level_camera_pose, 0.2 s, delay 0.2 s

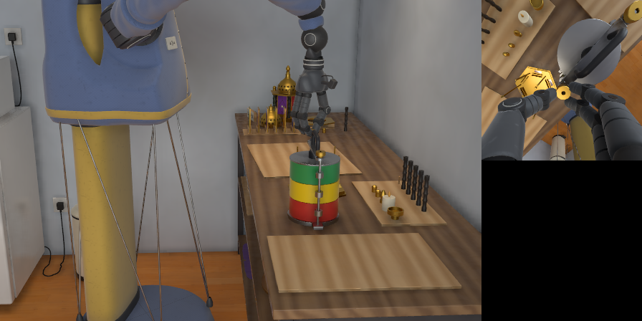R 212 427 1758, 0 100 0, -77 0 -64, 16, tips 0 -20 176, 15 22 178, -15 16 178. Base. Camera 677, 0 29 96, 100 0 0
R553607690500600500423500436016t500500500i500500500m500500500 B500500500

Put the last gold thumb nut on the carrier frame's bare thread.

R553610689500600500423500436002t500505498i500493498m500498499
